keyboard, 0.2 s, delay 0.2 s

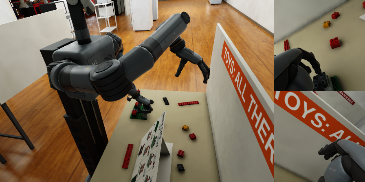R 204 368 652, 0 100 0, 93 0 -37, 96, tips 17 -13 122, 29 106 123, 6 107 125, -18 107 121. L -15 805 938, -4 99 -11, -100 -4 7, 14, tips 17 -25 108, 26 -66 109, 6 -45 63, -13 -42 57. Base. Camera 1606, -5 55 84, 100 9 0

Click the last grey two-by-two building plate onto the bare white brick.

L> f3 x14
